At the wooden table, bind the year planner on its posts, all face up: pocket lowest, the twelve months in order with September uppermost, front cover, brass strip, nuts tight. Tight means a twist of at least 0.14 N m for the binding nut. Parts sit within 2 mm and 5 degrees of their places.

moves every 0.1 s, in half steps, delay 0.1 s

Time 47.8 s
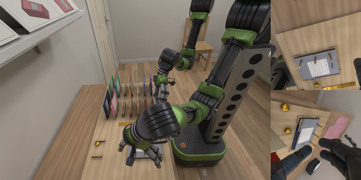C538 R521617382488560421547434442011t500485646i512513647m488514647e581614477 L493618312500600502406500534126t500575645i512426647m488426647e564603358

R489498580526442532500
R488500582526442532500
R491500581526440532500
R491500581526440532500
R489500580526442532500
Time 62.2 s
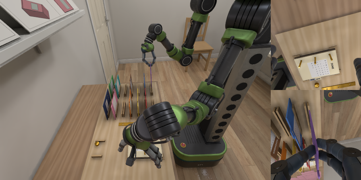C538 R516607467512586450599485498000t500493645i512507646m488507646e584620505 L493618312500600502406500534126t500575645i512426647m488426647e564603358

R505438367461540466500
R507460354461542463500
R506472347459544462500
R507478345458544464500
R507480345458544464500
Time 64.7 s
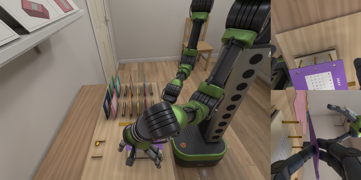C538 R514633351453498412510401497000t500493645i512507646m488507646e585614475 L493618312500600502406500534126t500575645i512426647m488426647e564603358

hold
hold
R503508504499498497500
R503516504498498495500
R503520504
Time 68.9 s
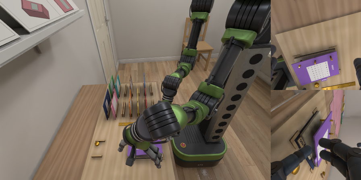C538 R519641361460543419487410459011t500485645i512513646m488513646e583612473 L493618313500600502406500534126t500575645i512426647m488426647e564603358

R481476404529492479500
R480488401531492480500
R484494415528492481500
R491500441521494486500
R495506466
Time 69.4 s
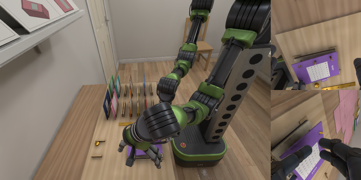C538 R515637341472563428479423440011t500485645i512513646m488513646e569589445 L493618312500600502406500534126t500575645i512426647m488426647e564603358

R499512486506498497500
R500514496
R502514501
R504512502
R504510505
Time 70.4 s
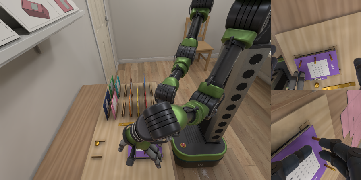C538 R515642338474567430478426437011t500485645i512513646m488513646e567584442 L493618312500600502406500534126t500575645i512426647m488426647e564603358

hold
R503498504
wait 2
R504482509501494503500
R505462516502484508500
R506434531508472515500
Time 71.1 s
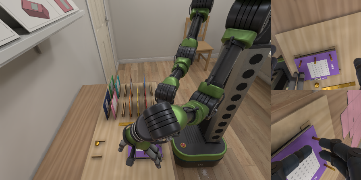C538 R515640339476567430481426436011t500485645i512513646m488513646e568586443 L493618312500600502406500534126t500575645i512426647m488426647e564603358

R507414542511460522500
R502404556513450527500
R497408569514444530500
R490422583513440532500
R482438594514438533500
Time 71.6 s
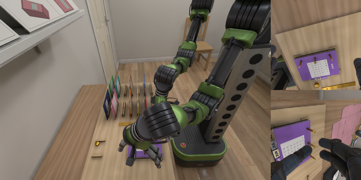C538 R515623349486569429514430430011t500485645i512513646m488513646e569592448 L493618312500600502406500534126t500575645i512426647m488426647e564603358

R473458606514438533500
R467474614514438533500
R463490621514440533500
R460496623514440533500
R459500625514440533500
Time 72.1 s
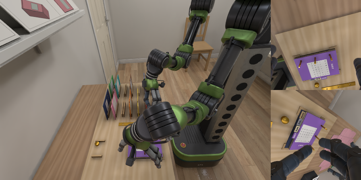C538 R508617374502575434563448442011t500485645i512513646m488513646e567602462 L493618312500600502406500534126t500575645i512426647m488426647e564603358

R458500627514440533500
R458500627514440533500
R459500625514440533500
R459502625514440533500
R460504622514440533500
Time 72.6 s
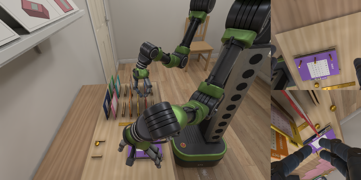C538 R499617401510583445592471473011t500485645i512513646m488513646e567608476 L493618312500600502406500534126t500575645i512426647m488426647e564603358

R465508608514446530500
R472514591512456524500
R479524570509466518500
R485532551507476513500
R492542532502486508500
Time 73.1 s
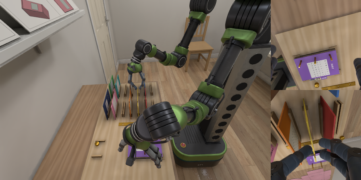C538 R493621419511589456599488502011t500485645i512513646m488513646e568612485 L493618312500600502406500534126t500575645i512426647m488426647e564603358

R498550517
R500550509
R502546505
R501530503
hold
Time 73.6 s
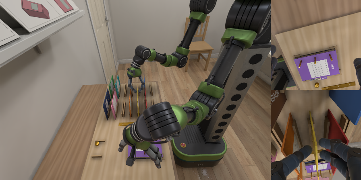C538 R492631421511589456599490504011t500485645i512513646m488513646e571614488 L493618312500600502406500534126t500575645i512426647m488426647e564603358

hold
R504500502
hold
hold
Rt500505500i500496500m500496500
hold
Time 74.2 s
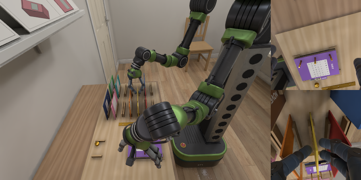C538 R492632421511589456599490504011t500485645i512513646m488513646e572614488 L493618312500600502406500534126t500575645i512426647m488426647e564603358

Rt500505500i500496500
Rt500505500i500496500m500496500
Rt500505500i500496500m500496500
Rt500500499i500496500m500499500
R502488501t500507497i500495498m500495498
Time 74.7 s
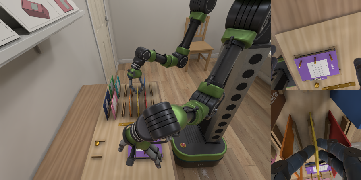C538 R492632421511589456599490504000t500491646i512509647m488509647e572614488 L493618312500600502406500534126t500575645i512426647m488426647e564603358

R502468501t500515492i500490495m500490495
R502440501t500521488i500486492m500485492
R501412503496502498500
R501384503494506494500t500519490i500485493m500485493
R501358503489510490500
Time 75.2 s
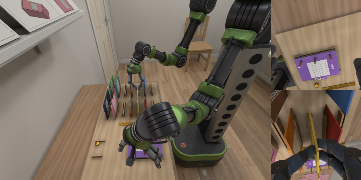C538 R492619421511588455599489503000t500493644i512507646m488508646e567611486 L493618312500600502406500534126t500575645i512426647m488426647e564603358

R503340499487514486500
R505332496483518484500
R510352481479524480500
R518388457471530473500
R526434434465538468500
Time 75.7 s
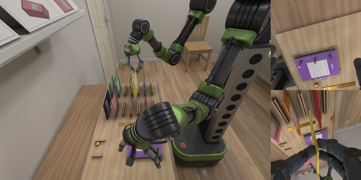C538 R493589419514581444597478492000t500493644i512507646m488508646e555603480 L493618312500600502406500534126t500575645i512426647m488426647e564603358

R530470418462542464500
R533494409461542463500
R533506407459544462500
R534512405458544464500
R534512405458544464500
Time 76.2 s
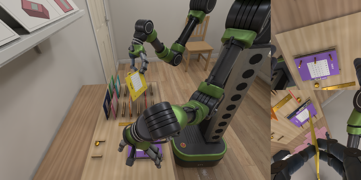C538 R499584400511559420583450474000t500493644i512507646m488508646e557603476 L493618312500600502406500534126t500575645i512426647m488426647e564603358

R534514405458544464500
R534514405459544462500
R536518406461544463500
R536522406461544463500
R535530408460544465500
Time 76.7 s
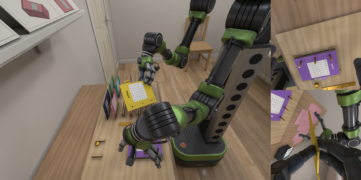C538 R505587379495532405556423471000t500493644i512508646m488508646e567608474 L493618312500600502406500534126t500575645i512426647m488426647e564603358

R535542408458544464500
R533562411458544464500t500517491m500484492
R533588416460544465500
R529616427463540467500
R525644443468534472500
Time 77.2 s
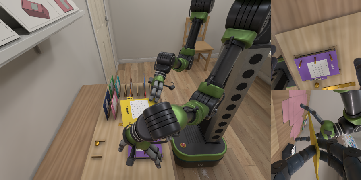C538 R511599359469509405525405483000t500493644i512508646m488508646e578612473 L493618312500600502406500534126t500575645i512426647m488426647e564603358

R521652461474528477500
R515646476482522483500
R510620485488514489500
R506592494
R504560500
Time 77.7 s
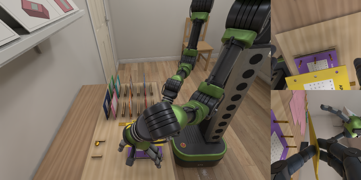C538 R514628351453500412509401496000t500493644i512508646m488508646e585614475 L493618312500600502406500534126t500575645i512426647m488426647e564603358

R503532504
hold
hold
hold
hold
R500506500
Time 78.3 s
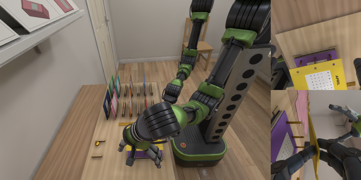C538 R514634351453499412509400496000t500493644i512508646m488508646e585614475 L493618312500600502406500534126t500575645i512426647m488426647e564603358

R500514500501500503500
R502518501i500484492
R502516501
R504514502
R502512501
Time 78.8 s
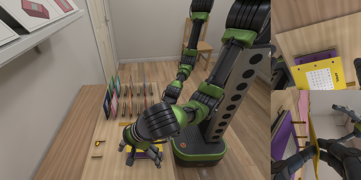C538 R514637351453499412510401495000t500493644i512508646m488508646e585614475 L493618312500600502406500534126t500575645i512426647m488426647e564603358

R502510501502500501500
R502508501503500499500
R502506501507500499500
R502502501507500499500
hold
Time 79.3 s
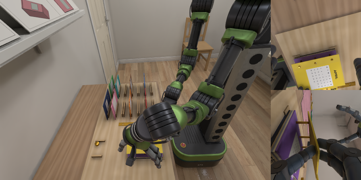C538 R514640351453502412509401492000t500493644i512508646m488508646e585613474 L493618312500600502406500534126t500575645i512426647m488426647e564603358

hold
hold
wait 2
R502500501504500497500t500508496i500491496m500492496
R502502501507498495500t500499500i500499500m500499500
R500504500515498490500t500499500i500502500m500502500
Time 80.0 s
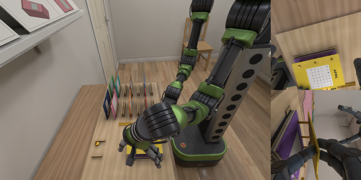C538 R514640351453505412509401490000t500492644i512508646m488508646e584613473 L493618312500600502406500534126t500575645i512426647m488426647e564603358

R498506499521498486500t500498500i500503500m500503500
R499508497528498481500t500497500i500504500m500504500
R499510497530498477500m500503500
R500508500529498479500
R502510508525498482500
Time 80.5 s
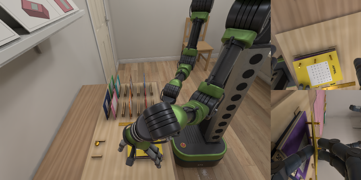C538 R514642350456522413498403476006t500489645i512512646m488512646e582611469 L493618312500600502406500534126t500575645i512426647m488426647e564603358

R511506522518498487500
R518504534511500492500
R524502544506500497500
R525502547504500497500
R522502543503500499500
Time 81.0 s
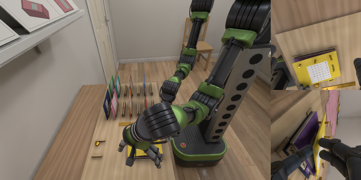C538 R516644355459537417490407464008t500488645i512513646m488512646e581611469 L493618312500600502406500534126t500575645i512426647m488426647e564603358

R519504537503500499500
R512502524t500499500
Rt500498500m500501500
Ri500501500
hold
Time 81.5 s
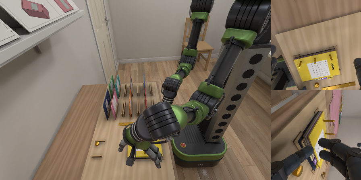C538 R519645361459539417489408462008t500487645i512513646m488512646e584614475 L493618312500600502406500534126t500575645i512426647m488426647e564603358

hold
R504482509503494504500
R506462514507486508500t500499501
R505434525512476515500
R504410536516466522500
R499396549520458526500
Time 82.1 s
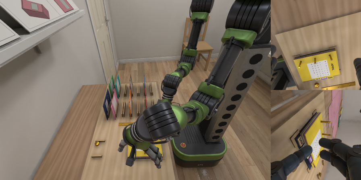C538 R520638364465541416498410457011t500485646i512514647m488513646e584614476 L493618312500600502406500534126t500575645i512426647m488426647e564603358

R491394563523452530500
R476406580526450532500
R460424597526448532500
R440448613526450532500
R425470625524450531500
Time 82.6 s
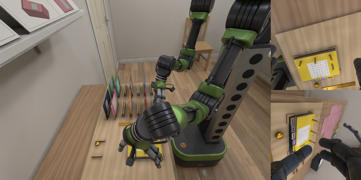C538 R516619379485550415534421448011t500485646i512514647m488513646e579614479 L493618312500600502406500534126t500575645i512426647m488426647e564603358

R415486636524452531500
R411494638524454531500
R411498638523454530500
R409498637523454530500
R409500637523454528500
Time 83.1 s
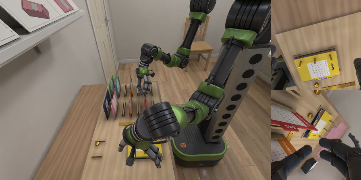C538 R497617407502563422567441454011t500485646i512514647m488513646e570613486 L493618312500600502406500534126t500575645i512426647m488426647e564603358

R409500637524454531500
R409500637524454531500
R409498637524454531500
R411500638523456528500
R411500638523456530500
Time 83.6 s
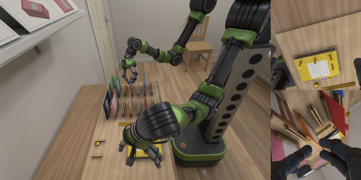C538 R480617433510575435588462471011t500485646i512514647m488513646e561610492 L493618312500600502406500534126t500575645i512426647m488426647e564603358

R414500633523456530500
R418502624522458527500
R434508603517466523500
R450514582513474518500
R465524558510482515500
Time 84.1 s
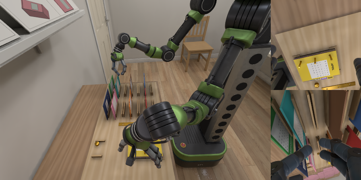C538 R462618460513586451598483496011t500485646i512514647m488513646e550604499 L493618313500600502406500534126t500575645i512426647m488426647e564603358

R477532540509488509500
R488542523
R495548513
R501548507499498502500
R503542504
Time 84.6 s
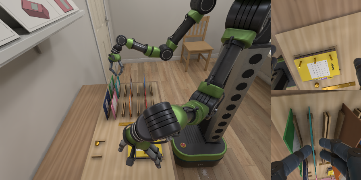C538 R456626469512589457599489504011t500485646i512514647m488513646e548604502 L493618312500600502406500534126t500575645i512426647m488426647e564603358

R502528501
R502514501
hold
hold
hold
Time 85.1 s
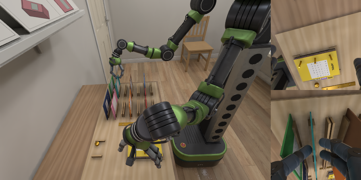C538 R456632469511589456599490505011t500485646i512514647m488513646e550605503 L493618312500600502406500534126t500575645i512426647m488426647e564603358

Rt500505500i500496500m500497501
Rt500506500i500495500m500496501
Rt500506499i500495500m500496500
Rt500506500i500495500m500494500
R502496501i500495500m500494500
R502478501t500501499i500499499m500499499
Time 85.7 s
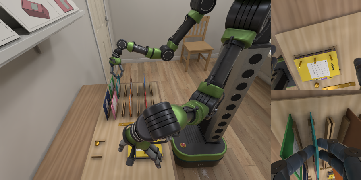C538 R456632469511589456599490505000t500491646i512509647m488509647e550605503 L493618312500600502406500534126t500575645i512426647m488426647e564603358

R502454501t500508495i500493496m500494496
R502424501498504499500t500516491i500488494m500488494
R501398503496506495500t500521488i500485492m500484492
R503370504491510491500t500519489i500485493
R503348504488512489500
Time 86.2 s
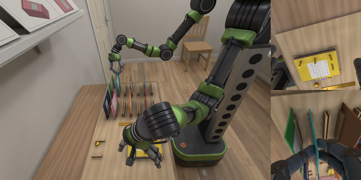C538 R456619469511588455599489503000t500493644i512507646m488508646e545601502 L493618312500600502406500534126t500575645i512426647m488426647e564603358

R505334498486514488500t500518490
R511334488483518484500
R531366451477524479500
R550408409469532472500
R568454375465536468500
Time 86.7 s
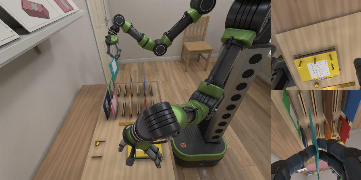C538 R458589466513582444598479493000t500493644i512507646m488508646e536593502 L493618313500600502406500534126t500575645i512426647m488426647e564603358

R577484360463538467500
R580502352463538467500
R581510351463538467500
R581512351463538467500
R581512351463538467500
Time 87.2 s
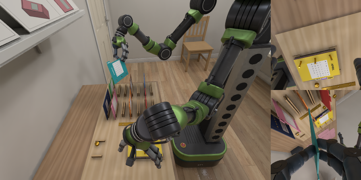C538 R474584432511560420584451475000t500493644i512507646m488508646e547601490 L493618312500600502406500534126t500575645i512426647m488426647e564603358

R581512351463538467500
R581512351464538470500
R582512349464538470500
R582512349462538469500
R584512350463538467500
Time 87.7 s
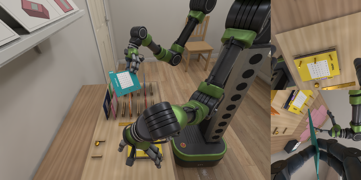C538 R491586399497536407562427470000t500493644i512507646m488508646e563608481 L493618312500600502406500534126t500575645i512426647m488426647e564603358

R584516350463538467500
R581528351463540467500
R579546356461540466500
R570576372462540469500
R560606391464538470500
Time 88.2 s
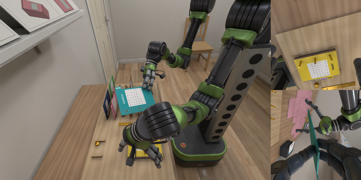C538 R507592367475513404533408479000t500493644i512507646m488508646e577611474 L493618312500600502406500534126t500575645i512426647m488426647e564603358

R544638421469534472500
R529654445472528476500
R518652466478522482500
R511636479482518486500
R507608490
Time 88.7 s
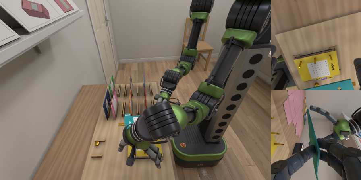C538 R514620352456500410513401494000t500493644i512508646m488508646e585614475 L493618312500600502406500534126t500575645i512426647m488426647e564603358

R504580497
R501546503
hold
hold
hold
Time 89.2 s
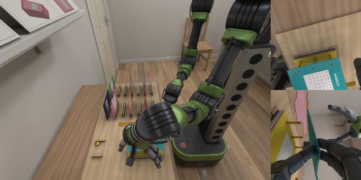C538 R514634351453498412510401496000t500493644i512508646m488508646e585614475 L493618312500600502406500534126t500575645i512426647m488426647e564603358

Rt500517491m500484492
R502498501
R502502501500502500500
R501508498498506499500
R501514498498508499500
R503516499498508499500
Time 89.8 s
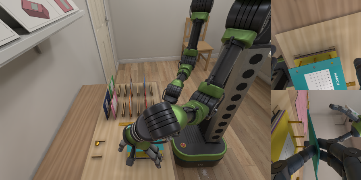C538 R514635351451498413510401496000t500493644i512508646m488508646e585614475 L493618312500600502406500534126t500575645i512426647m488426647e564603358

R502516501
R504514502
R502512501
R502512501502500501500
R502512501504500500500
